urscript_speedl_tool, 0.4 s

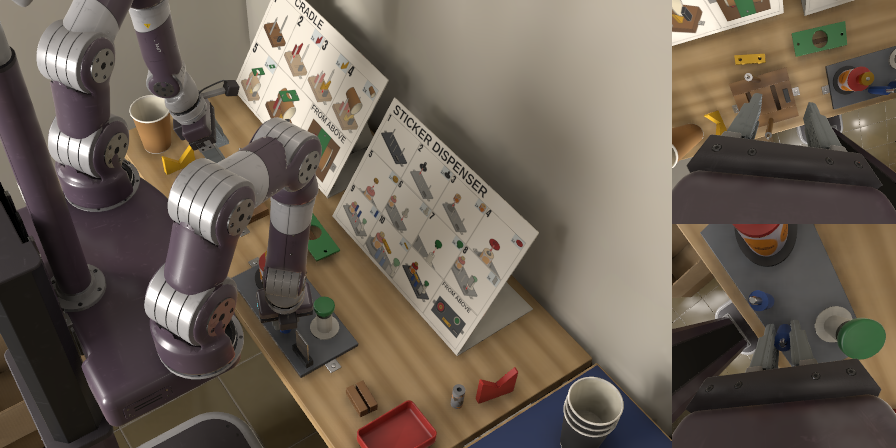R -105 1454 995, -5 96 27, 98 0 19, 21. L -234 1308 1291, 34 94 5, 13 1 -99, 60. Base. Camera 1504, 0 76 65, 100 1 0

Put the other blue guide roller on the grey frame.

speedl(in_tool([-0.007, 0.000, 0.024, 0.00, 0.00, 0.00]), a=5) # right
rq_move(255) # right
speedl(in_tool([0.000, 0.000, 0.000, 0.00, 0.00, 0.00]), a=5) # left
rq_move(92) # left
set_base([0.000, 0.000, 0.000])
